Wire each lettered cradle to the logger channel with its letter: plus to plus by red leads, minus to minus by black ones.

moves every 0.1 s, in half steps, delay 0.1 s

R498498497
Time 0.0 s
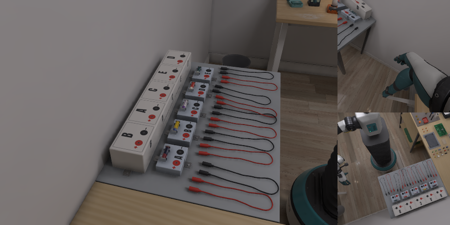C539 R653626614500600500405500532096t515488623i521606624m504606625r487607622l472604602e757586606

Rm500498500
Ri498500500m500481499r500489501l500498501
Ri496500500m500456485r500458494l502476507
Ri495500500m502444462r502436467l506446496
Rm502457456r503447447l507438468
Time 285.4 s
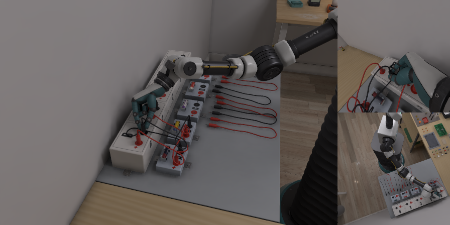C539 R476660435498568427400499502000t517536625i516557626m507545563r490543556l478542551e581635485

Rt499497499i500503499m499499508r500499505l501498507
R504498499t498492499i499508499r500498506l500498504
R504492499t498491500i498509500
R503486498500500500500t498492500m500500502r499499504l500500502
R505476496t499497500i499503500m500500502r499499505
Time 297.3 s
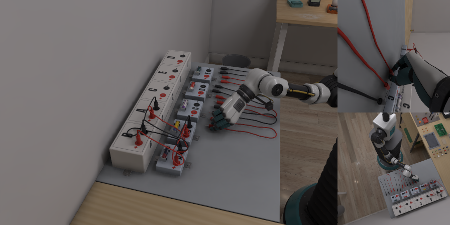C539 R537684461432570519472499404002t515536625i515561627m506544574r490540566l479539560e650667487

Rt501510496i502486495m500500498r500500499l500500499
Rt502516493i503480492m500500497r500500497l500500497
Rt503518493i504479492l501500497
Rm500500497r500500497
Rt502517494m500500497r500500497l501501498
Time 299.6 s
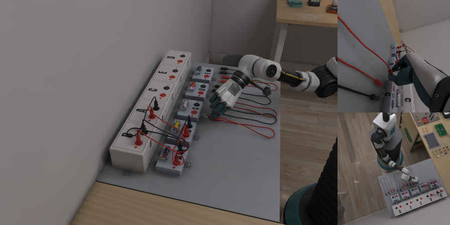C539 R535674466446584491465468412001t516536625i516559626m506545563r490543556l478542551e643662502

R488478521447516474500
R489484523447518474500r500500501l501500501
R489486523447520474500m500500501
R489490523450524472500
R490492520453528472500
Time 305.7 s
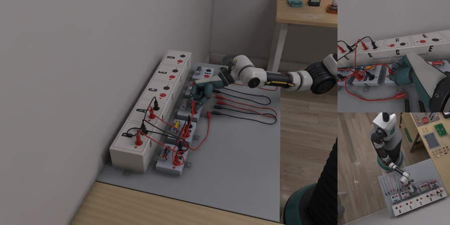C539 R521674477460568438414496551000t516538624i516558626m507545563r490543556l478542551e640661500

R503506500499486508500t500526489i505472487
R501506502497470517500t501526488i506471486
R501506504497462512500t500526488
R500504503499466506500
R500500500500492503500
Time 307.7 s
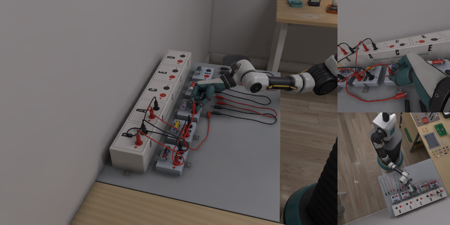C539 R521676477454563438415489551002t516535624i515560627m507545563r490543556l478542551e643663501

Rt500491499i500507498m500500502r500499502l500499501
Rt499491499i499508498m500497504r500497504l501498505
Rt499494500i499505499m500500505r500499505l501499504
Rt499498501i499501500m500498506r500499503l501498504
Rt499501501m500500507r500500502l501499504
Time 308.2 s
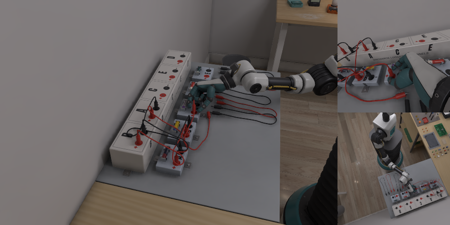C539 R521676477454563438415489551014t515527624i515567625m507544568r490541560l478540555e644663501

R502494499i500498500r500500502l501499504
R502492499t500501500m499501504r500500502l500501503
R502488499r500500502l500500502
R502480499r500500502l500500501
R500466497m500500501r500500502
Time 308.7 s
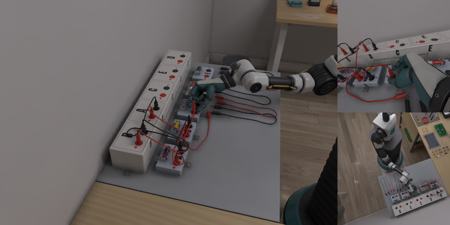C539 R521674477454563438415489551012t515528625i515566625m506543573r490541564l479539559e643663501

R499466496r500500502
R500478497
R503492498r500499501
hold
hold
Rt500505500i501495500
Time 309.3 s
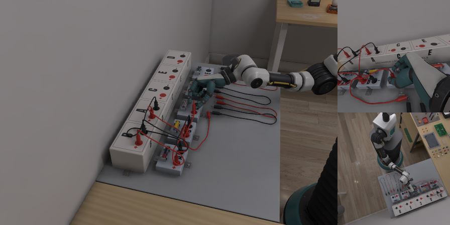C539 R521670476454563438415489551011t515528624i515566625m506543574r490540566l479539559e642662501

hold
R500498497t500505500
Rt500505500i500495500
Rt500505500
Rt500505500i500495500
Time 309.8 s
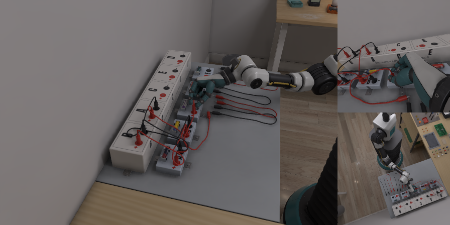C539 R520670476454563438415489551001t515535625i516559626m506543574r490540566l479539559e642662500

Rt500500499i501495500
Rt500499500i501495500
Rt500510497i501492497m500500499r500500499l500500499
Rt501517495i502488495m500500497r500500497l501500497
Rt501518494i502487494
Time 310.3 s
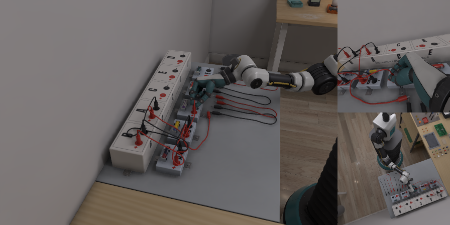C539 R520670476454563438415489551000t516538624i516555625m506543573r490540565l479539558e642662500

Rm500500497r500500497
Rm500500497r500500497l501501497
Rt501515494i503486494m500500497
Rm500500497r500500497
Rm500500497r500500497l500500498
Rm500500497l500500498
R503500500t500516494i501485494m500500497r499501498
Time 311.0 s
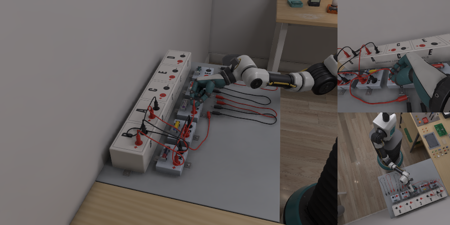C539 R520670476454563438415489551000t517539624i518555625m506544567r491540559l479540553e642662500

R503504500t500517494m500500497l500501499
R504512502500492500500i502484494r499501499l500501499
R504518502502484499500t501520492i504481491m500501498r500501499
R501524504502478499500t501522490i504477489r500501499l500501499
R500526503500480497500t500525488i504474487m500501499r500501499
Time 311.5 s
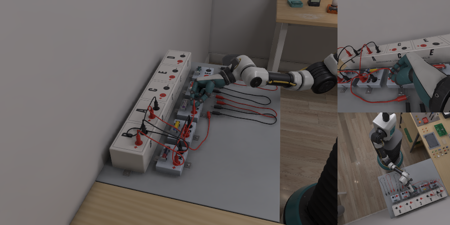C539 R521671476458563434412488545000t518540624i516556625m506544563r490541557l479541552e641661504

R504526499502502496500t501528487i506472486r500501499
R508526497502526496500t500528486i505471485r500501499
R508524494502526496500r500501499
hold
R504524499501502494500
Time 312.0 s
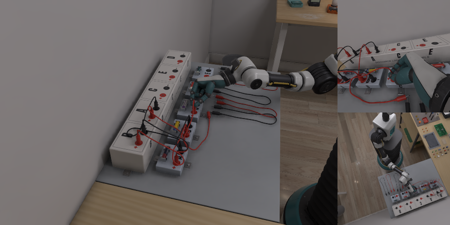C539 R521671477453562437415487551000t520541624i517556625m506545563r490542556l478542551e643663501

hold
hold
R502522499501490494500
R503522500501478494500
R501520502502476496500
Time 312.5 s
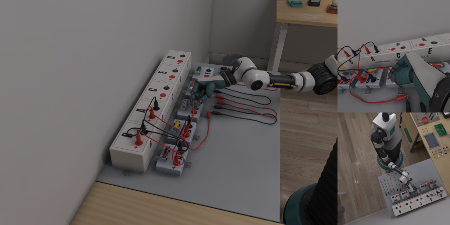C539 R521672477456562435413488548000t519541624i517556625m506545563r490543556l478542551e642662503

R503522500502482496500
R506524498502506496500
R508522497501528494500
R509522496501526494500
hold
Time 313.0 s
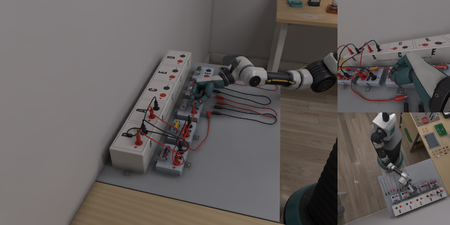C539 R521672476454562436414488549000t520541624i517556625m506545563r490543556l478542551e643663501

hold
hold
R503508498t499525488i504474486m500500501r500500501
R502496499t497510495i501488494m500498503r500500503l500499501
R506494505t496493500i499504499m500500506r500498508l501498505
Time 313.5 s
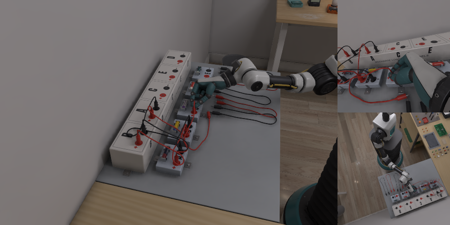C539 R521672476453562437415488551000t519541624i517556625m506545563r490542556l478542551e643663501

R516492516t496487501i498511500m500499506r500498506l501498508
R527484530t497486501i499512501m500500505r500499503
R532474538m500500502r500500502
R534458540t500496500i500503500m500500502r500500502
R532450538m500500502l500500501
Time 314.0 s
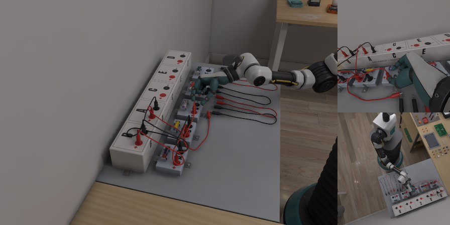C539 R527668484454563438415489552015t515526624i515568625m506544571r490541564l479539559e647663510

R522462524t500501500m500500502r500500502
Rm500500502
Rm500500502
Ri499499500
R502496499
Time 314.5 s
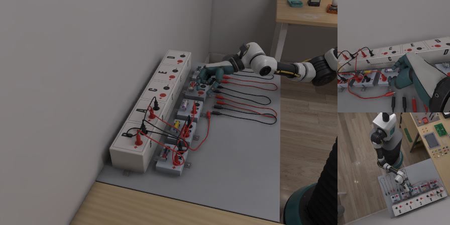C539 R529663487454563437415489551014t515527624i515567625m506543574r490541566l479539560e648663515

R503496498507502500500
R505496494518502497500
R507496485534502493500
R506496481549502489500
R505494477557502486500
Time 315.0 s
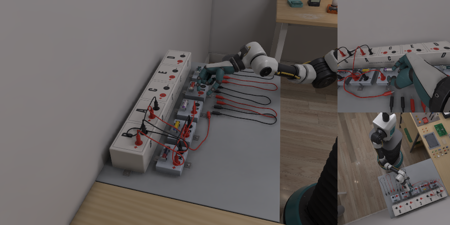C539 R530664486457577454415482550013t515527624i515567625m507543574r490541566l479539560e646663506

R505496477559500482500
R507496475559498480500
R505498477558496478500
R505500477557492476500
R505502477557490476500
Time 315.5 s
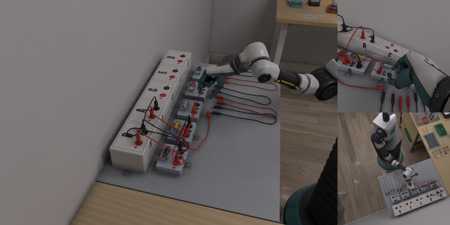C539 R531665482473596499410476535013t515527624i515567625m507543574r490541566l479539560e638659484

R505504477556488475500
R505506479555488473500
R505508479555486473500
R506514478553486474500
R506522478553484474500
